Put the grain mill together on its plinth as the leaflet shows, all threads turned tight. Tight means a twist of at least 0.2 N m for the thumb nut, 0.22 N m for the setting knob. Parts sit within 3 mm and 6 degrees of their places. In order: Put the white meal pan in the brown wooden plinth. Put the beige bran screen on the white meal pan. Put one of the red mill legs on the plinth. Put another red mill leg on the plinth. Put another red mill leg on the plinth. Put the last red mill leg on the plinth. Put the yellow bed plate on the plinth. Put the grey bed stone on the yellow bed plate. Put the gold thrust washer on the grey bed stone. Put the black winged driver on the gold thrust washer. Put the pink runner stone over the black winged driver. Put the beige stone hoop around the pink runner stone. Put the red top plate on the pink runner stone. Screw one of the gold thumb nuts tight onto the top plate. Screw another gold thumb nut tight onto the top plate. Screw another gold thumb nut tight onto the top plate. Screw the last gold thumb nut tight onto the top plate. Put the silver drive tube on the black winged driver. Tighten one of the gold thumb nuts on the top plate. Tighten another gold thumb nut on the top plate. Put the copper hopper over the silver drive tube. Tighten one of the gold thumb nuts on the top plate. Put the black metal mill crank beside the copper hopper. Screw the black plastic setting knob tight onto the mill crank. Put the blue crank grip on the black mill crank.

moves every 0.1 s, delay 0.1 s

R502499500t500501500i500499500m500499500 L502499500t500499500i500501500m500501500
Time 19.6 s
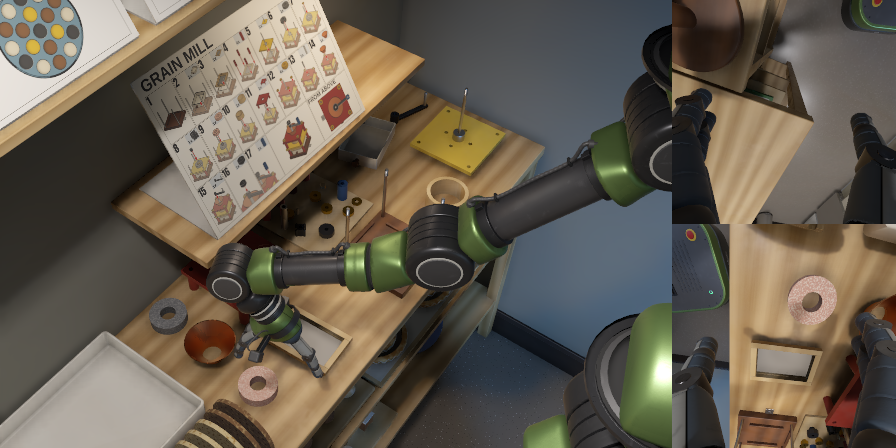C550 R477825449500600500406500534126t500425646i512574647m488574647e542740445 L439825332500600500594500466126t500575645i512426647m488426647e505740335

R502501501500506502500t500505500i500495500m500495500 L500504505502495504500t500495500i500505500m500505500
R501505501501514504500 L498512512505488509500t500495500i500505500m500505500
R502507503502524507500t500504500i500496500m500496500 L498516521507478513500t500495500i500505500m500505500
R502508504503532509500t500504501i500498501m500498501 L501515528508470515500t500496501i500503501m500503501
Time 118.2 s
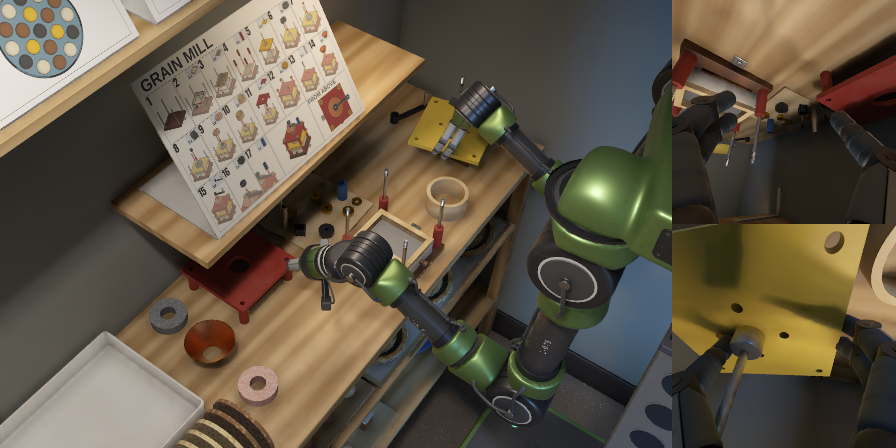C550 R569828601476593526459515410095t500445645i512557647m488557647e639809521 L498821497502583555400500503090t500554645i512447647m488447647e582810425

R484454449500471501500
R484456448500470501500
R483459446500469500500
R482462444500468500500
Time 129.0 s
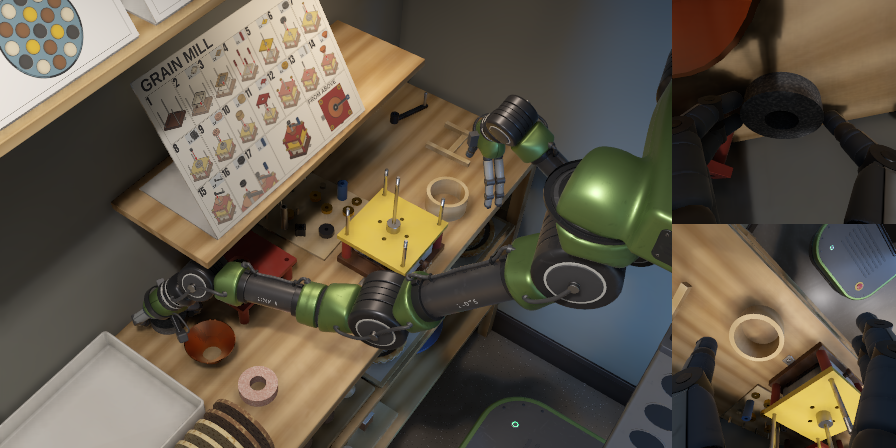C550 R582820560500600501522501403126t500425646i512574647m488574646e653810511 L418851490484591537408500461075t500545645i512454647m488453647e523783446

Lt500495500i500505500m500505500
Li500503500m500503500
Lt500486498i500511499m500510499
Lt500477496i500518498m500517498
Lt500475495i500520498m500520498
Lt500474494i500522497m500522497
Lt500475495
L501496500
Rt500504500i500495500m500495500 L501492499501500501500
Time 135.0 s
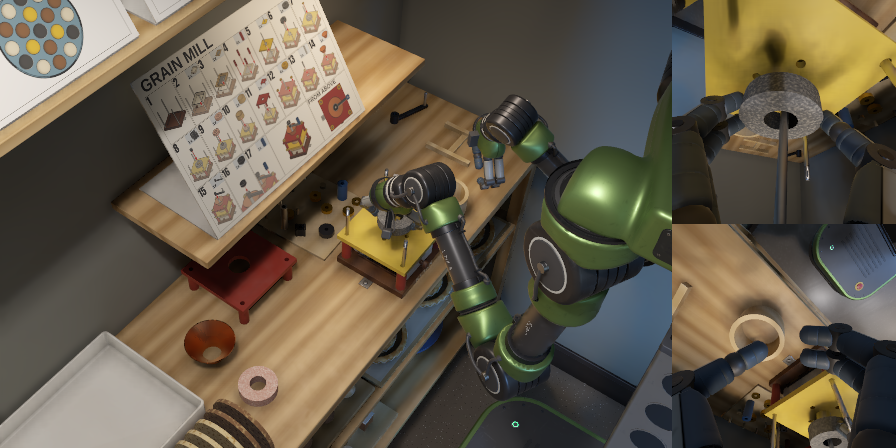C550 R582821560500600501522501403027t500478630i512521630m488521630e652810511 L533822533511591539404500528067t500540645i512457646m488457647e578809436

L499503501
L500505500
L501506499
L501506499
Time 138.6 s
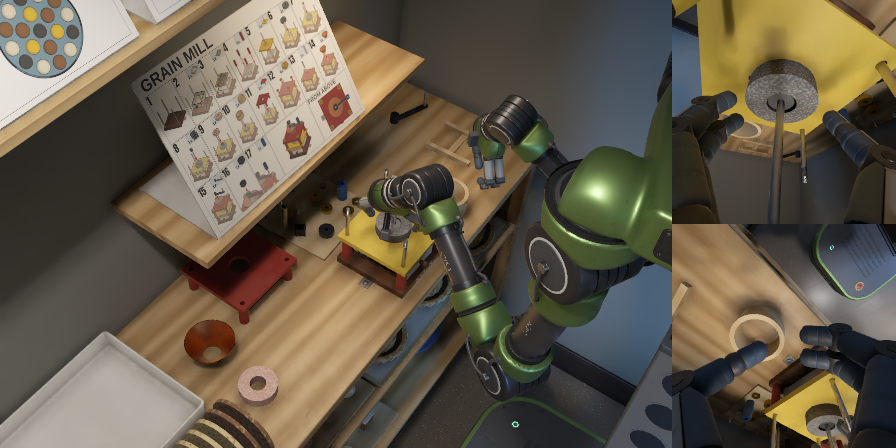C550 R582821560500600501522501403027t500478630i512521630m488521630e652810511 L532821532511591539404500528073t500544645i512451647m488456647e578809436

L483465470498493498500t500488500i500512500m500512500
L475471468498491499500t500490500i500512500m500512500
L469478468498488500500t500495500i500512500m500505500
L464485467498487500500t500497500i500505500m500505500
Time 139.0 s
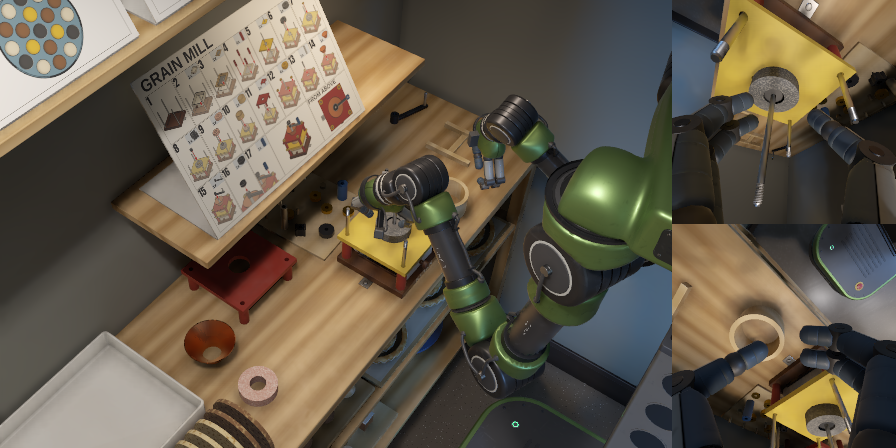C550 R582821560500600501522501403027t500478630i512521630m488521630e652810511 L526810522510592539402502520046t500530645i512465647m488469647e576808437

L462491467498486501500i500505500
L462495466499487501500t500498500i500501500
L462499466499487501500t500493498i500505499m500506498
L462501466499487501500t500500501i500502500m500501500
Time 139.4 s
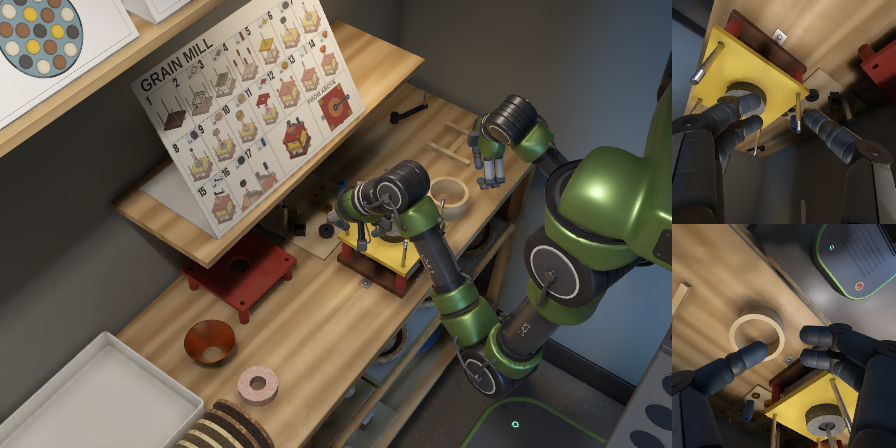C550 R582821560500600501522501403027t500478630i512521630m488521630e652810511 L513807511504592538400502505040t500528645i512470647m488473647e573808437

L463503467498486501500t500501500i500502500m500499500
L467503471499488502500t500503501
L474502476499490501500
L484501484499494501500
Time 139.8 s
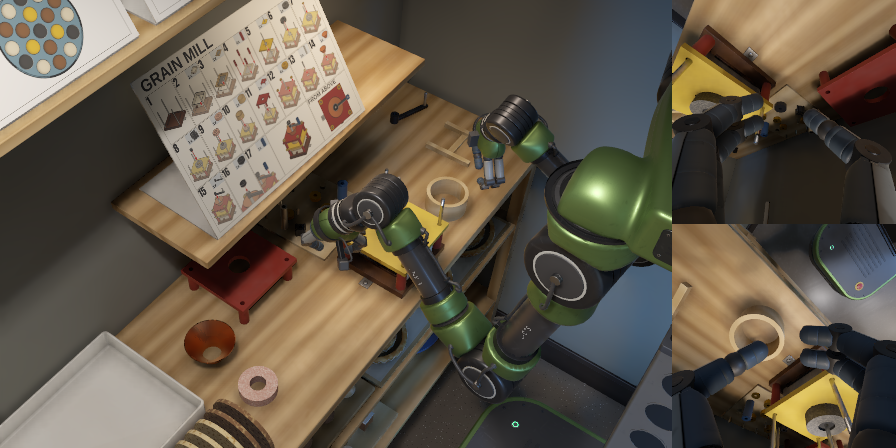C550 R582821560500600501522501403027t500478630i512521630m488521630e653810511 L501808500497593537400501490038t500528645i512473646m488473646e571808436

hold
L498500497
hold
hold
hold
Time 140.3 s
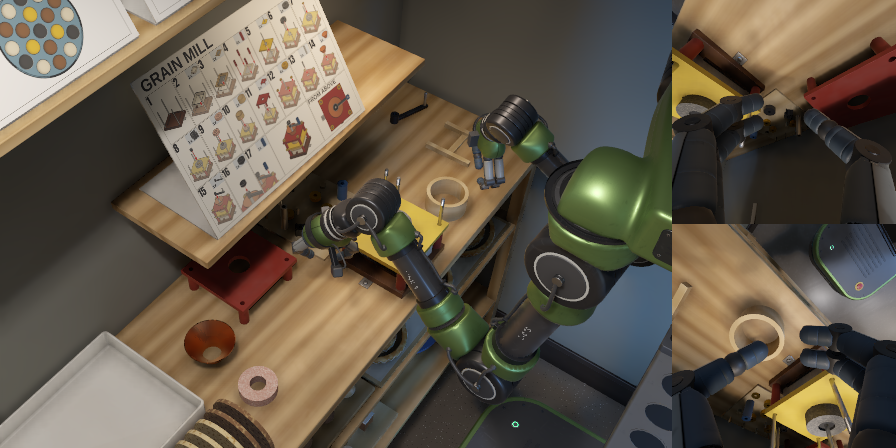C550 R582821560500600501522501403027t500478630i512521630m488521630e653810511 L498808498495593536401500486038t500528646i512473646m488473647e570808435

R501500500 L501500499
Re503493499 Le504494497
Re506486497 Le507488494
R501500499e509480496 Le509483492
Re510479495 Le510481492
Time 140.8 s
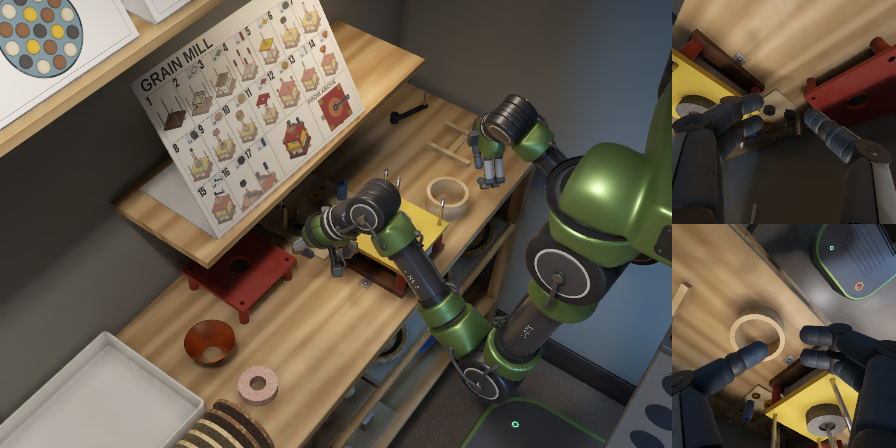C550 R582820560500600501522501403027t500478630i512521630m488521630e653808510 L498808498495593536401500486038t500528646i512473646m488473647e571807434

R501500499e509479496 Le509482492
Re507482497 L500499500e507484494
Le505488496
hold
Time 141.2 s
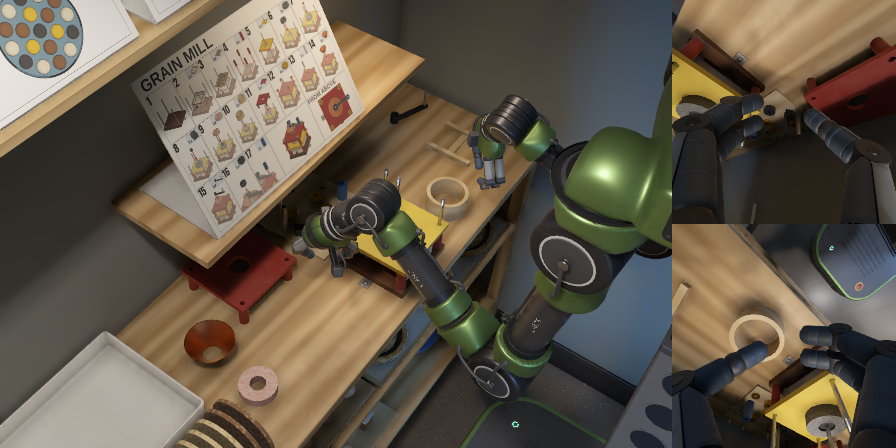C550 R582821560500600501522501403027t500478630i512521630m488521630e657801509 L498808498495593536401500486038t500528646i512473646m488473647e574800432

hold
hold
hold
R495502504495510501500
R489505509489520502500t500505498i500497499m500497499
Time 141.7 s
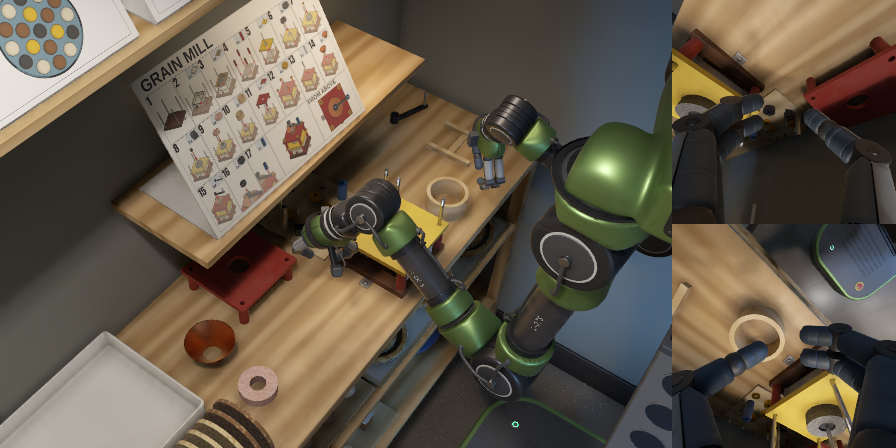C550 R582821560500600501522501403027t500478630i512521630m488521630e657799509 L497808498495593536401500486038t500528646i512473646m488473647e575799431

R482508515484530503500t500503500i500497500m500497500
R479510518482535505500t500505498i500496499m500496499
R477511519481538507500t500500501i500498501m500499501
R478511519482540510500t500504498i500497499m500497499
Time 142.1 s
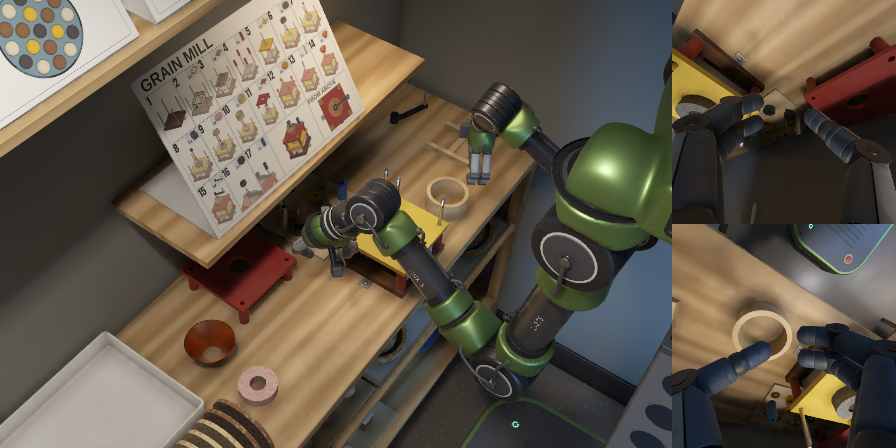C550 R577823564494599486494486401020t500481629i512519630m488518630e647800514 L497808498495593536401500486038t500528646i512473646m488473647e575799431

R479510519483541512500t500499501i500500501m500500501 L502499499
R479510518485541513500
R479509518486541513500
R479509516488542513500m500501500
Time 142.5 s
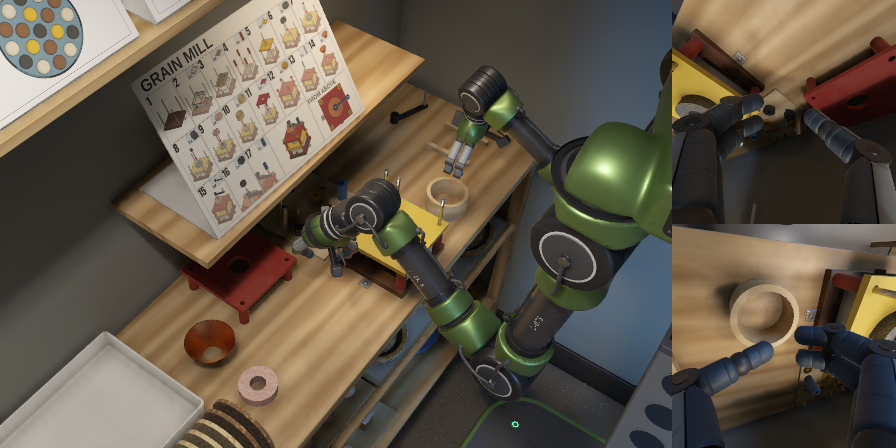C550 R568827570472592474455463419018t500482629i512517631m488517630e640799520 L498808498495593536401500486038t500528646i512473646m488473647e575799431

R479508516490542513500
R479507514491543512500
R480505513492543511500
R481503511492544510500
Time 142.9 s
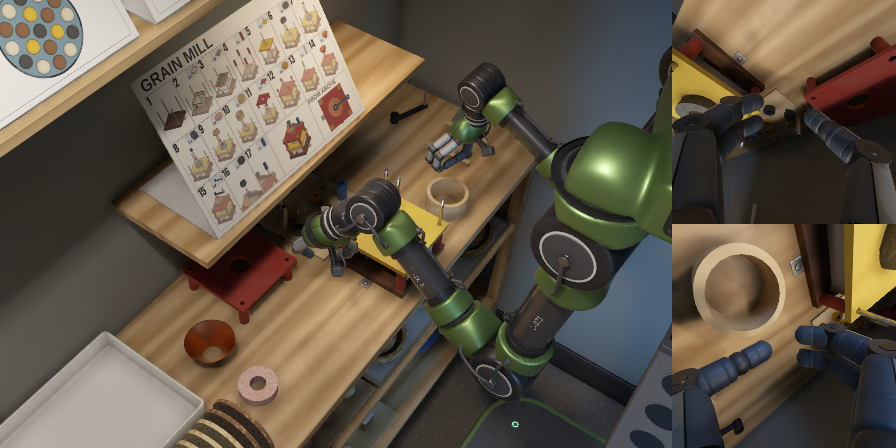C550 R560830576448583482430446454020t500481629i512518631m488518631e639798522 L498808498495593536401500486038t500528646i512473646m488473647e575799431

R482502510493544509500
R482502509493545507500
R483502508493545506500
R484502507492545505500
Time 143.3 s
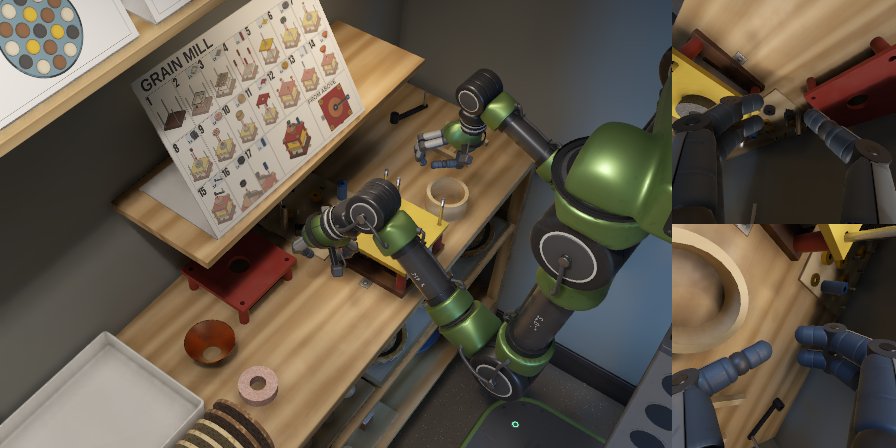C550 R553831580436576505423436498020t500481629i512518631m488518631e639798522 L498808498495593536401500486038t500528646i512473646m488473647e575799431

R486502506492545504500
R487502506491545503500
R488503505489544502500
R489504504488544501500
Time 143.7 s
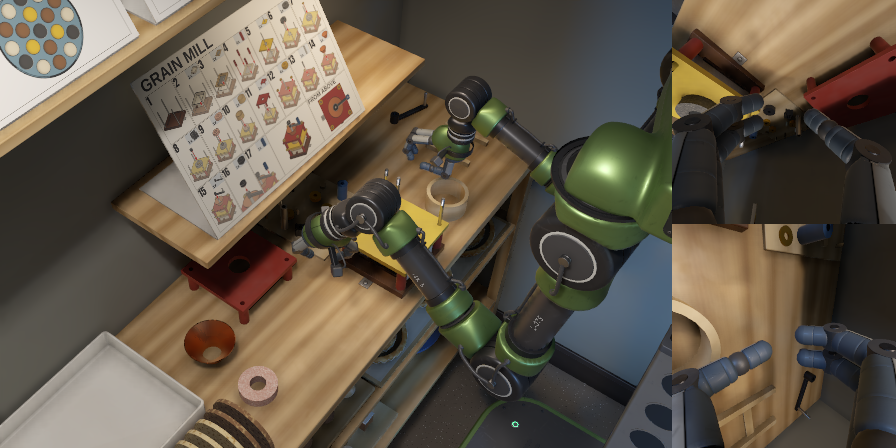C550 R548832583442575531437434541020t500481629i512518631m488518631e637798522 L498808498495593536401500486038t500528646i512473646m488473647e575799431

R491504503486543500500
R493503502484543500500
R495503501482542501500
R496503500481542503500
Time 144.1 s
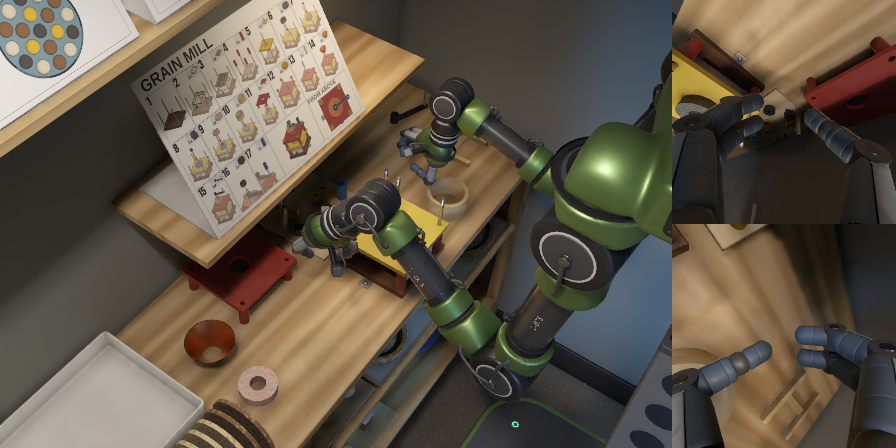C550 R545834585460581544468443576020t500481629i512518631m488518631e631797525 L498808498495593536401500486038t500528646i512473646m488473647e575799431

R497503499481541504500
R498503498480541505500
R498503497480540506500
R497503496480540507500
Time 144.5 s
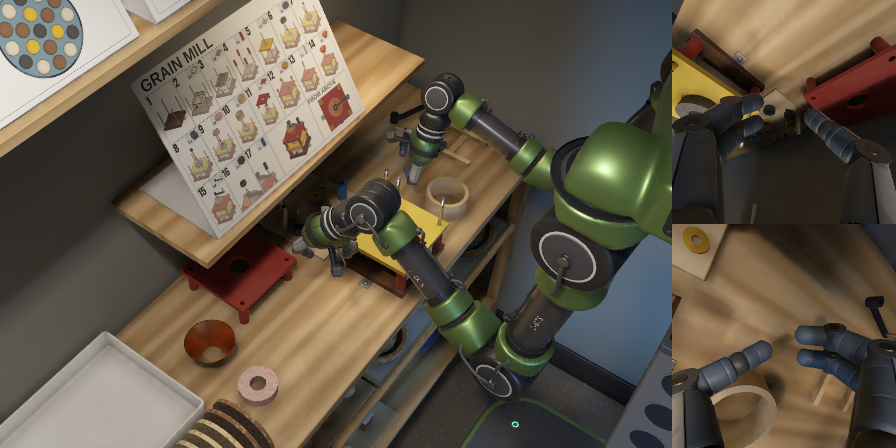C550 R544835584478589540511462592020t500481629i512518631m488518631e627795529 L498808498495593536401500486038t500528646i512473646m488473647e575799431

R495504495480540508500
R492505494480540508500
R487506492480540508500
R482509488479540508500
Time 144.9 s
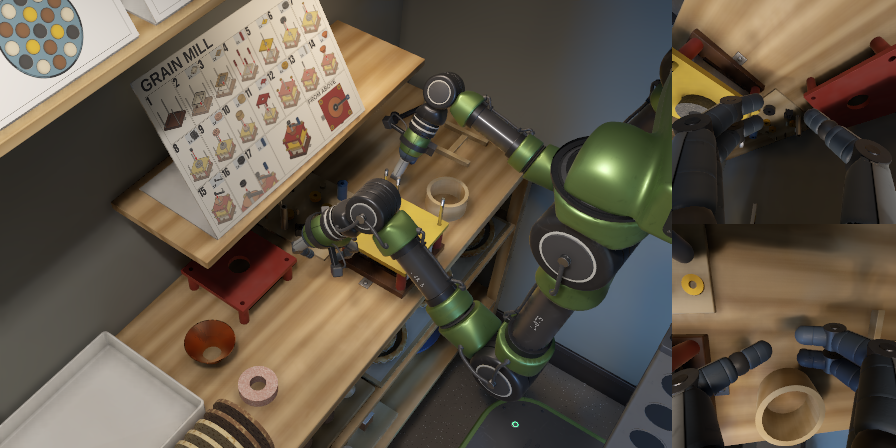C550 R542837583486595526555485582020t500481629i512518631m488518631e627795530 L498808498495593536401500486038t500528646i512473646m488473647e575799431

R473513483480540508500
R465517478481539506500
R456519475484535500500
R451519475488528494500
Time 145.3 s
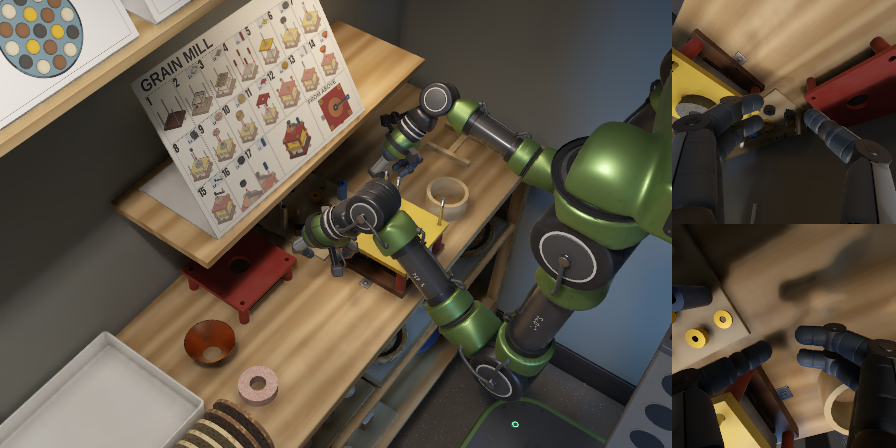C550 R534841578487599509587507550020t500481629i512518631m488518631e626795530 L498808498495593536401500486038t500528646i512473646m488473647e575799431

R454516481492519491500
R463513487496511490500
R478508494
R490503497
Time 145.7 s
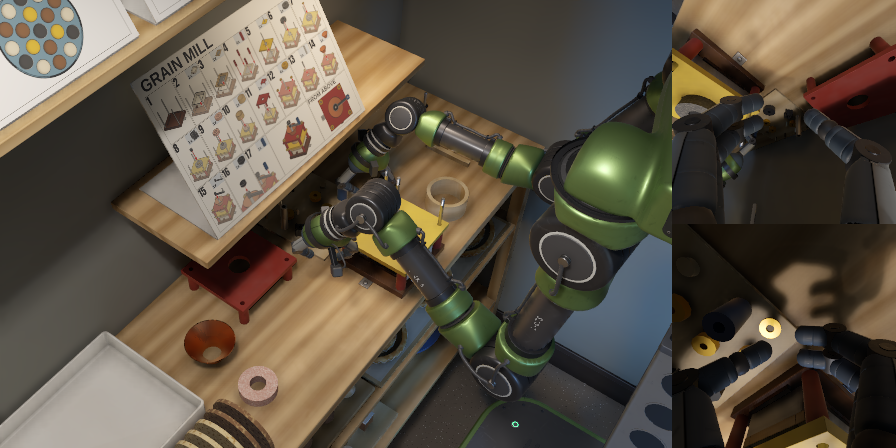C550 R519847571497600500597503524020t500481629i512518631m488518631e613790533 L497808498495593536401500486038t500528646i512473646m488473647e575799431

R499500499500500499500
hold
hold
hold
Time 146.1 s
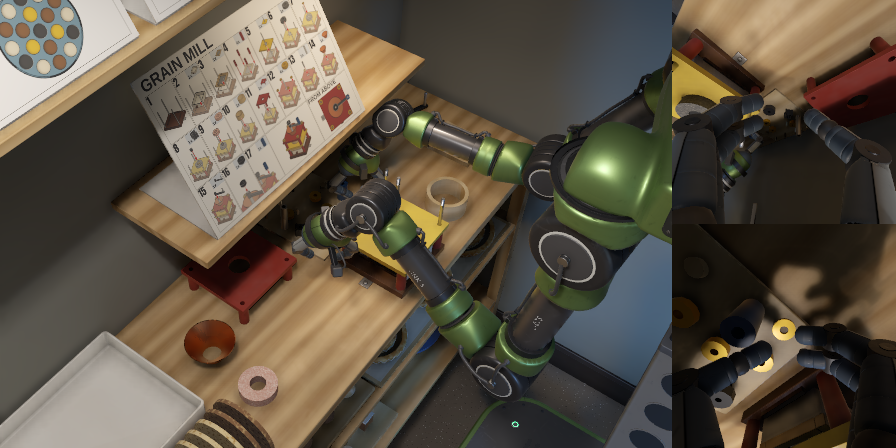C550 R516848570500600500597500523020t500481629i512518631m488518631e610788534 L498808498495593536401500486038t500528646i512473646m488473647e575799431

R501506500
R502511499
R503514499
R502513499
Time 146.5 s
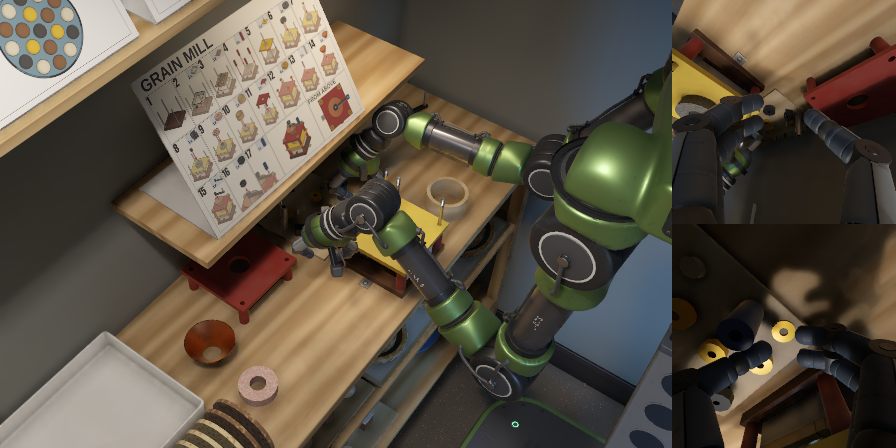C550 R516850570500600500597500523020t500481629i512518631m488518631e610788534 L497808498495593536401500486038t500528646i512473646m488473647e575799431

hold
R501504500
hold
hold
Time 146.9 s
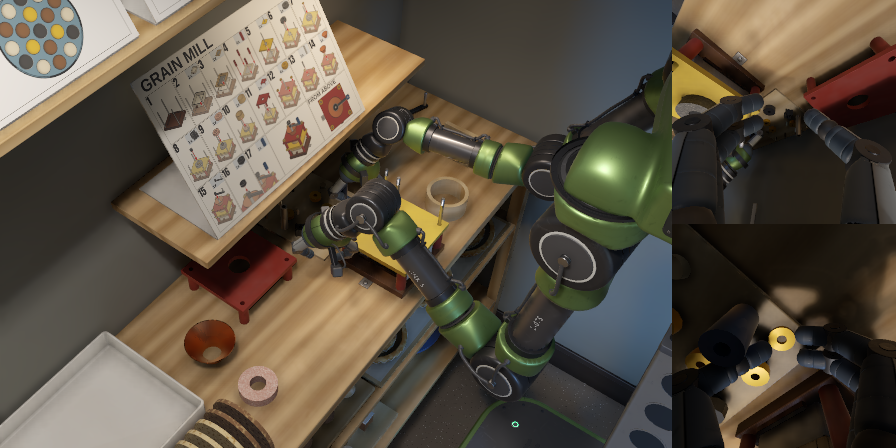C550 R516853570500600500597500523020t500481629i512518631m488518631e610788534 L498808498495593536401500486038t500528646i512473646m488473647e575799431

hold
R501500499
hold
R501501499
hold
R501501500
hold
Rt500504501i500495500m500495500
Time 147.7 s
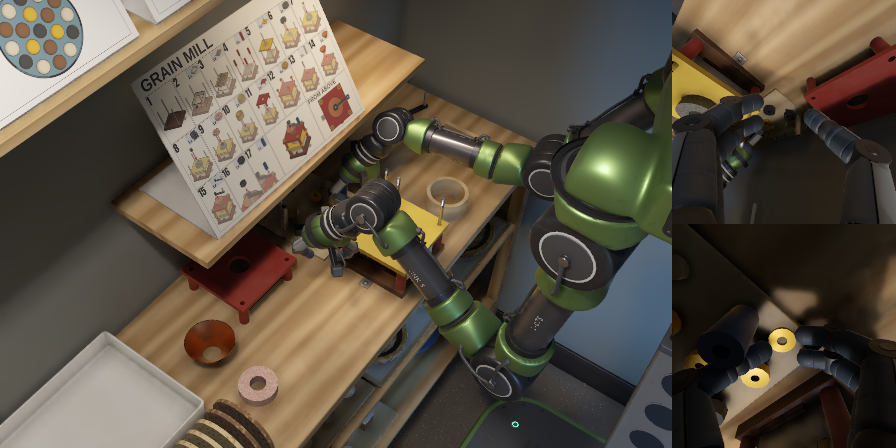C550 R516854570500600500597500523019t500481629i512518631m488518631e610788534 L498808498495593536401500486038t500528646i512473646m488473647e575799431

hold
Rt500504500i500495499m500495500
Rt500499500i500499499m500495500
Rt500499500m500495500
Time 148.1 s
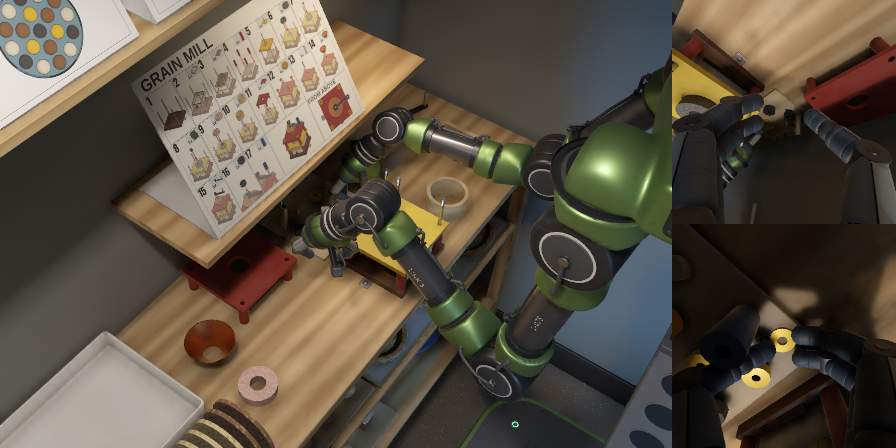C550 R516854570500600500597500523013t500484630i512515631m488513631e609788534 L498808498495593536401500486038t500528646i512473646m488473647e575799431

Rm500495500
R501500499m500495500
Rm500495500
Rt500501500m500500499
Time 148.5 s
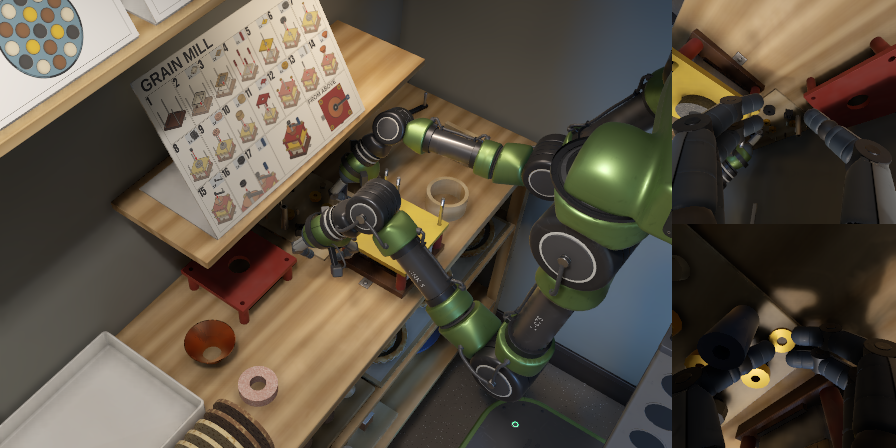C550 R516854570500600500597500523010t500484629i512515631m488508631e609788534 L498808498495593536401500486038t500528646i512473646m488473647e575799431

Rt500503499i500497499m500500499
R501501500
Rm500499499
Rt500503499
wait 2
R502498499
R502495499
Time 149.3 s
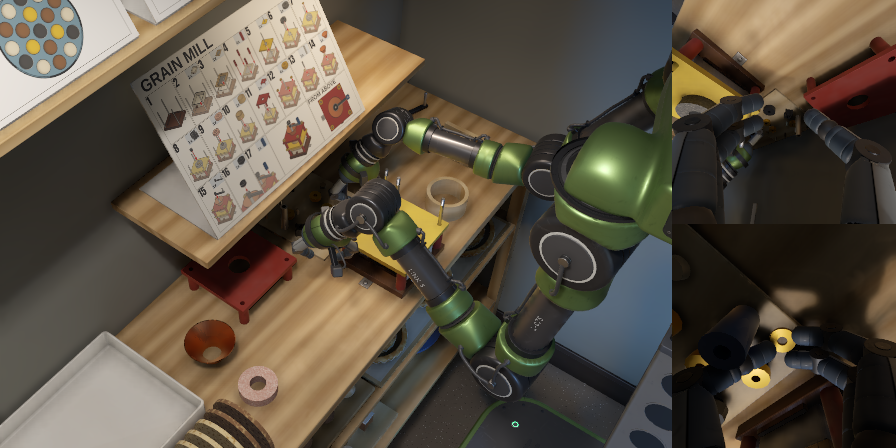C550 R516854570500600500597500523009t500485629i512515631m488507630e609787534 L498808498495593536401500486038t500528646i512473646m488473647e575799431

R502492499
R502490500 Lt500497500i500503500m500503500
R508489501500501502500 Lt500497499i500502500m500502500
R515489502499501505500 Lt500497500i500503500m500503500
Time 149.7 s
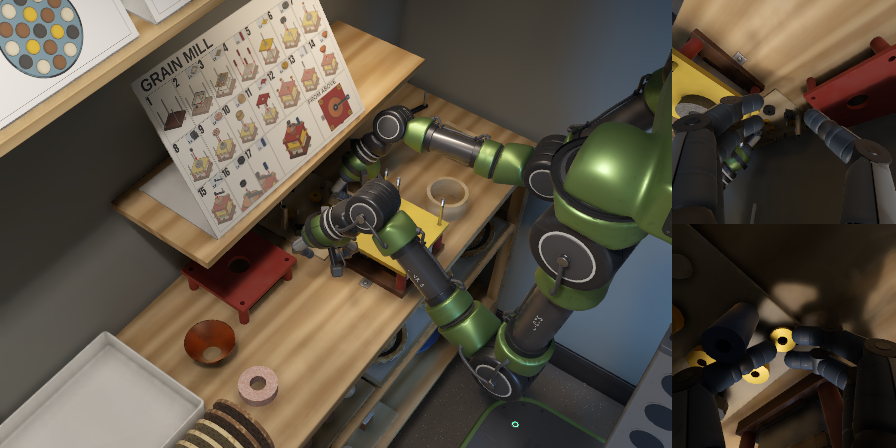C550 R517852570500600500597500523009t500485629i512515631m488507630e611788533 L497808498495593536401500486036t500527646i512474646m488474646e575799431

R525485503498503507500i500495498 Lt500497500
R533479504498505508500 Lt500495499i500504499m500504499
R540468503499507506500 Lt500501500i500501500m500501500
R543458501500508503500 Lt500502500
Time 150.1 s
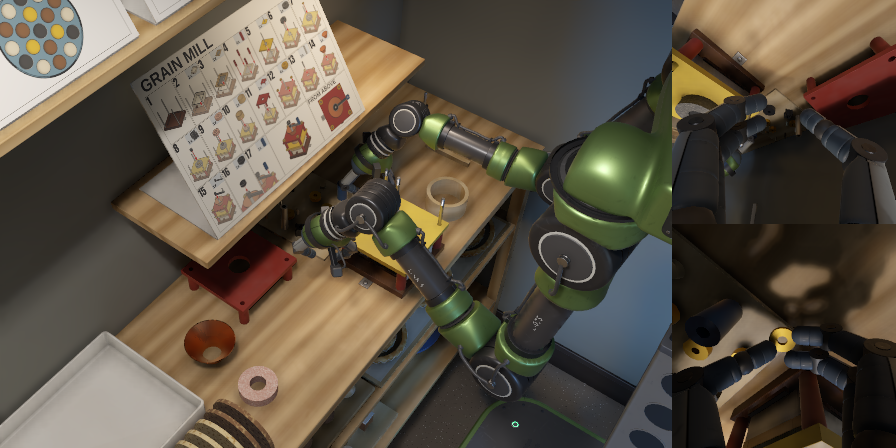C550 R523848571493600498598507520009t500485629i512515631m488507630e618792531 L497808498495593536401500486030t500523645i512476646m488476646e575799431

R541450497500508501500
R538445493500506499500
R533443486500504497500
R528441480
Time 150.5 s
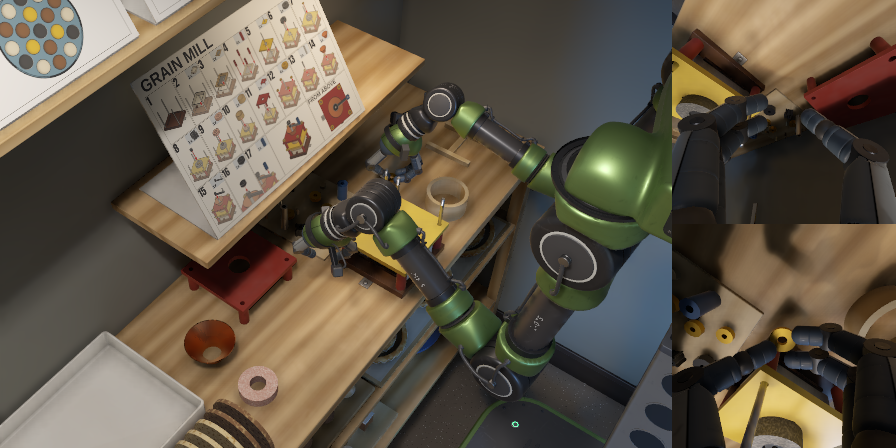C550 R537832571490599499599510512009t500485629i512515631m488507630e630796526 L498808498495593536401500486031t500525645i512477646m488477646e575799431

R521442472501500496500
R514444465501497496500
R505446459501494496500
R497448455500491496500
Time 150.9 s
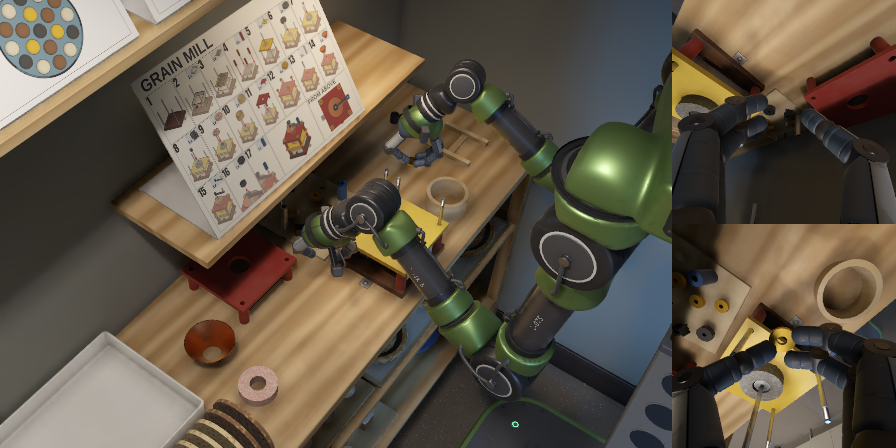C550 R545813563493600500599507511009t500485629i512515631m488507630e632797524 L498808498495593536401500486031t500525645i512477646m488477646e575799431

R489451453500488496500
R483455451500485496500
R478464450500484497500
R476475450500484497500
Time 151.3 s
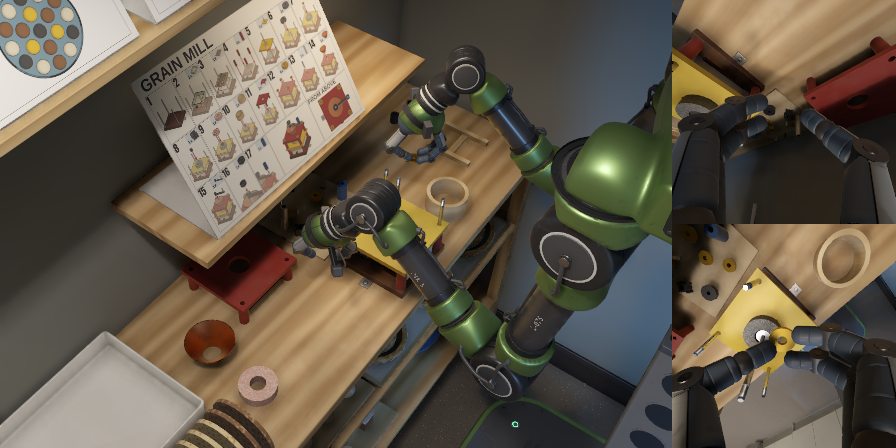C550 R542797548497600500597502523009t500485629i512515631m488507630e623795524 L498808498495593536401500486031t500525645i512477646m488477646e575799431

R480491460500487498500
R486504472500491498500
R493508485
hold
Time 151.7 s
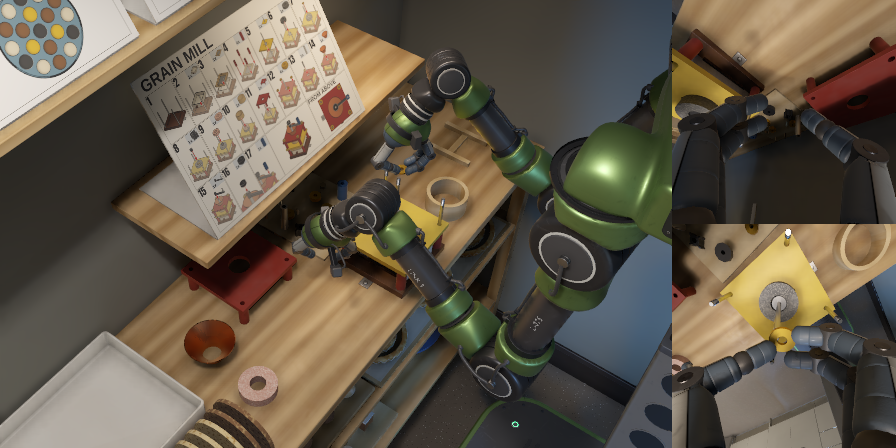C550 R535792534500600501592499538009t500485629i512515631m488507630e615792522 L497808498495593536401500486031t500525645i512477646m488477646e575799431

hold
hold
hold
R501500500
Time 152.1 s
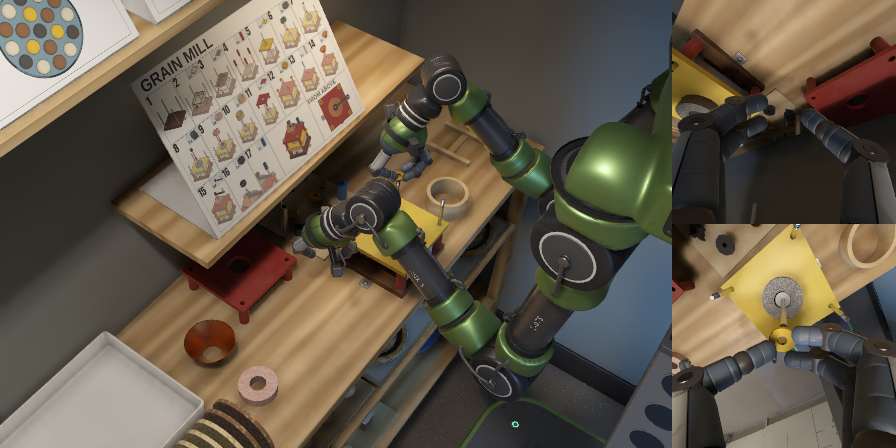C550 R534793532501600501592499539009t500485629i512515631m488507630e615792521 L498808498495593536401500486031t500525645i512477646m488477646e575799431

R501501501
R501503501
R501505501
R502506500
R502507500
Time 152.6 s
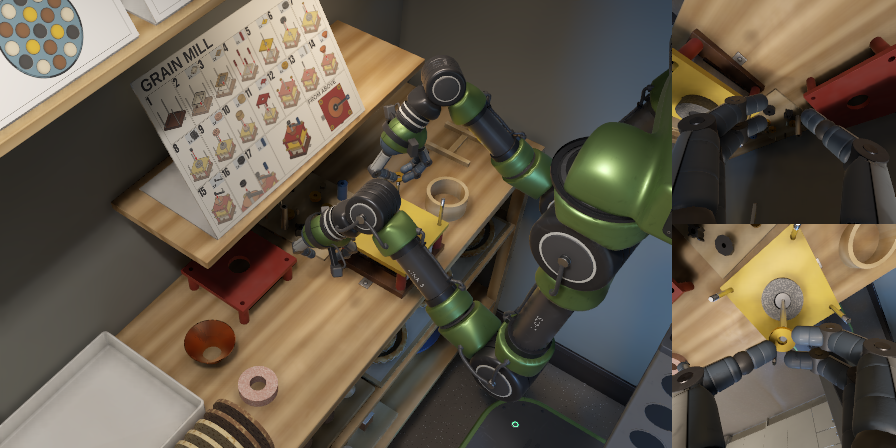C550 R534795533501600501592499539009t500485629i512515631m488507629e616793521 L497808498495593536401500486031t500525645i512477646m488477646e575799431

R501507499
R501507499
R501507499t500501499i500497498
R501507499
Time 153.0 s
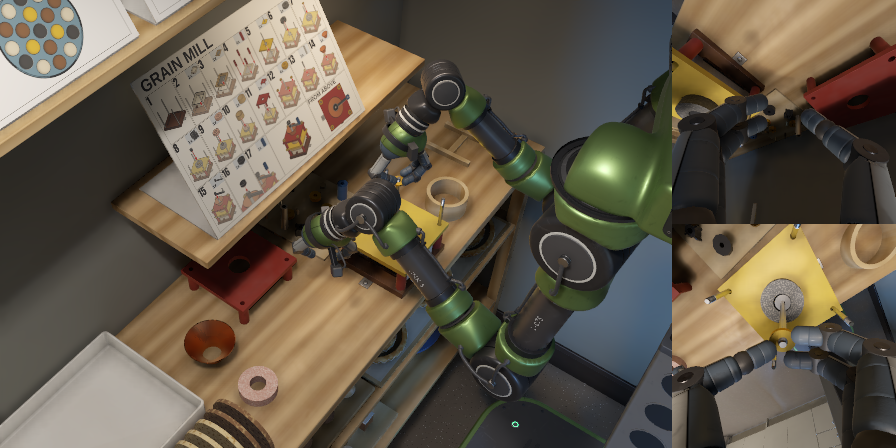C550 R534797533501600501592499539008t500485629i512515631m488506629e617793521 L498808498495593536401500486031t500525645i512477646m488477646e575799431

R501507499
R501507499m500500501
R501507499
R501506499
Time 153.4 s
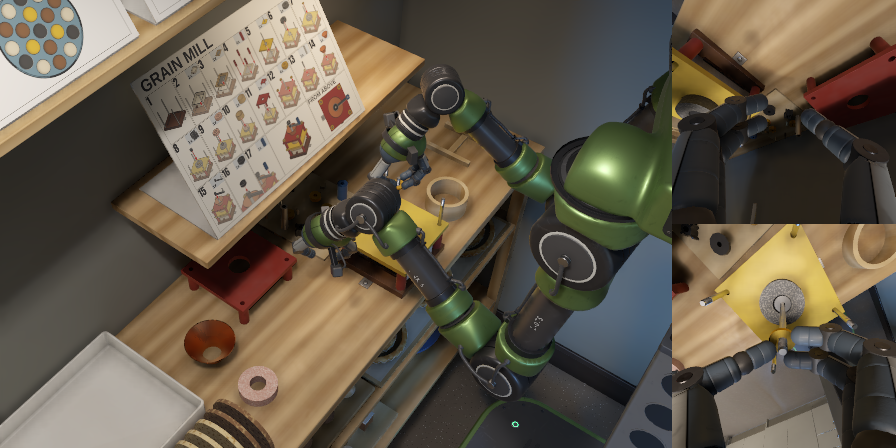C550 R534800533501600501592499539009t500485629i512514631m488506630e618794521 L498808498495593536401500486031t500525645i512477646m488477646e575799431

R501504500
hold
hold
hold
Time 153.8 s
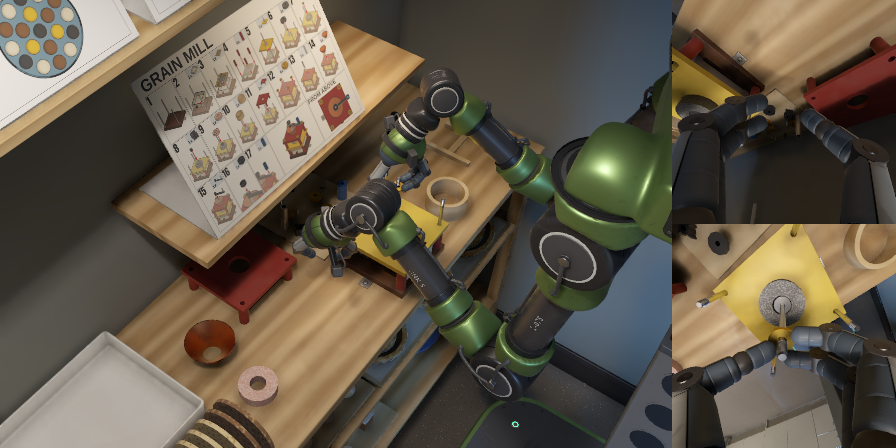C550 R534801533501600501592499539009t500485629i512514631m488507630e619794520 L498808498495593536401500486031t500525645i512477646m488477646e575799431

R501503500497500499500
R501507500494500498500
R500510500491500497500
R500511500490500496500
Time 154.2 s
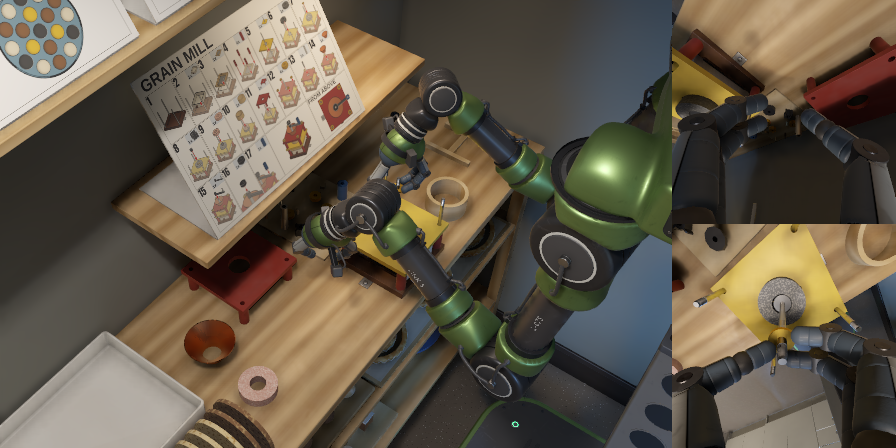C550 R535803533502600497592499540009t500485629i512514631m488506630e619794521 L498808498495593536401500486031t500525645i512477646m488477646e575799431

R500511500490500496500
R500511500490500496500
R500511500490500496500
R500511500491500496500
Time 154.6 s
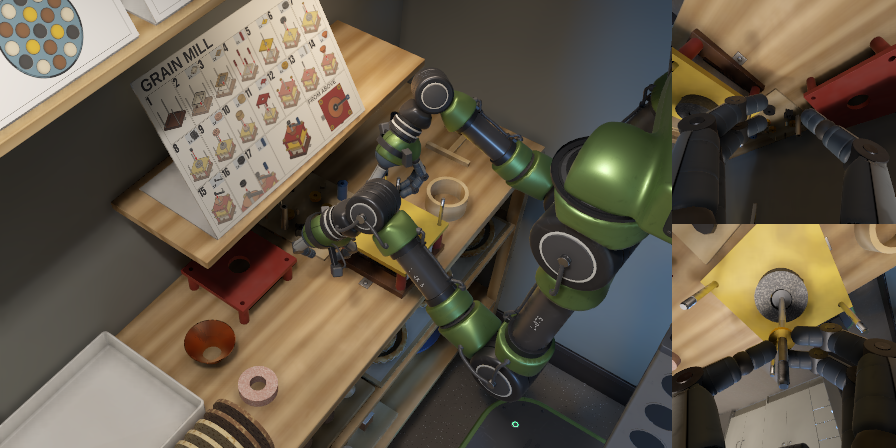C550 R534807533507599485592499540008t500485629i512515631m488506630e618793523 L498808498495593536401500486031t500525645i512477646m488477646e575799431

R500511500491500496500
R500511500491500496500
R501512500490500496500
R501514500491500497500
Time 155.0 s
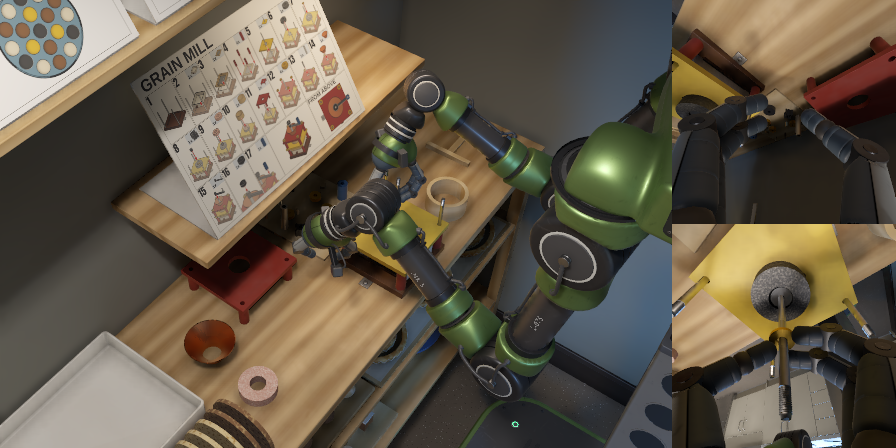C550 R534811533513595473592499540008t500485628i512515631m488506630e617793525 L498808498495593536401500486031t500525645i512477646m488477646e575799431

R501519500493500498500i500496498m500500499
R500524500
R501528499t500502499
R500530499
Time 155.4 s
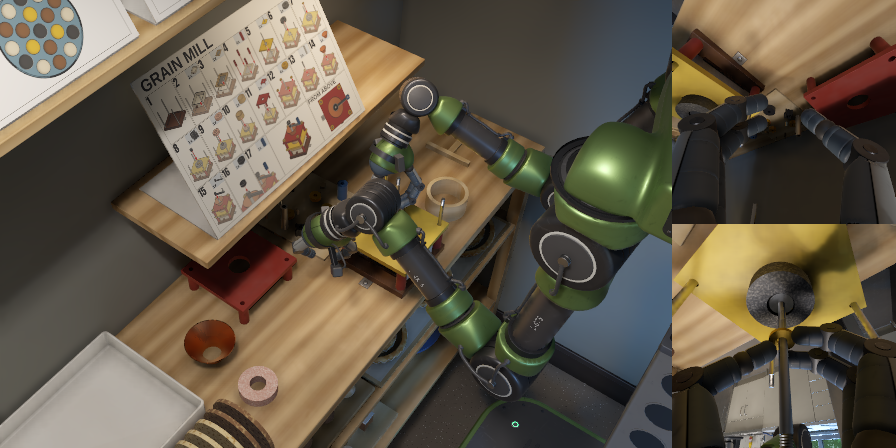C550 R534817533514593467592500540008t500485628i512515631m488506629e618793526 L498808498495593536401500486031t500525645i512477646m488477646e575799431

R501528499
R500524499
R500516499m500499500
Ri500495498
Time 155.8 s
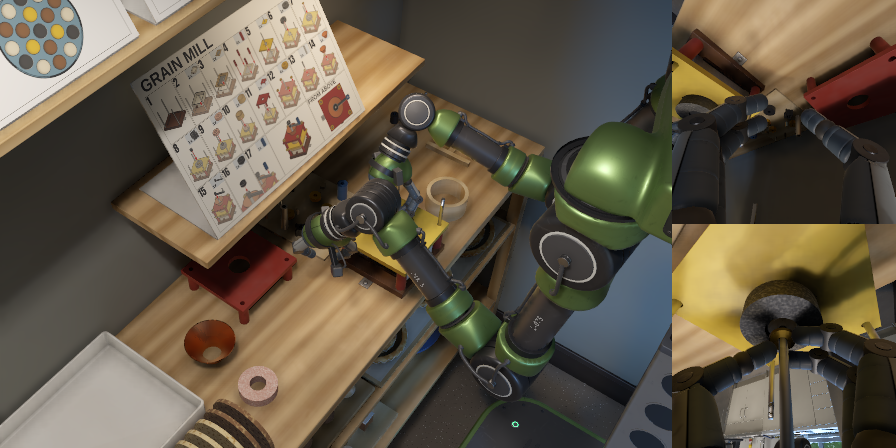C550 R534826533514593467592500540008t500485628i512515631m488506629e620794525 L498808498495593536401500486031t500525645i512477646m488477646e575799431

hold
hold
R500499500
hold
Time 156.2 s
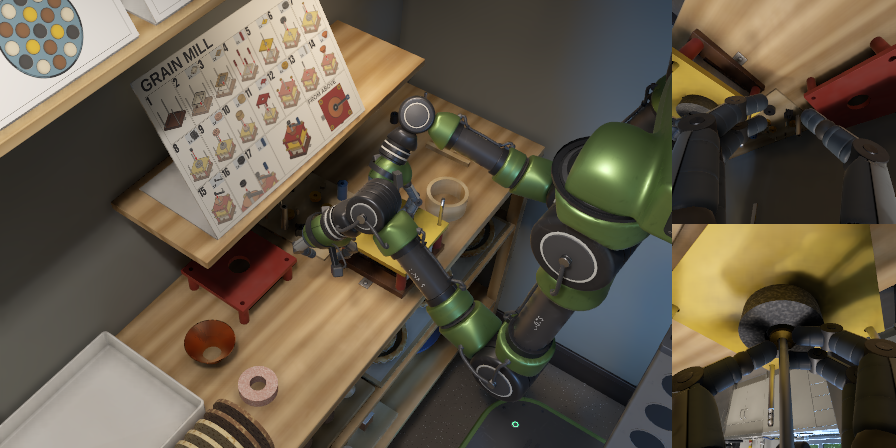C550 R534827533514593467592500540008t500485628i512515630m488506629e620794525 L498808498495593536401500486031t500525645i512477646m488477646e575799431

hold
R501500499
Ri500496499
Rt500501500i500498500
Rt500499500i500501500
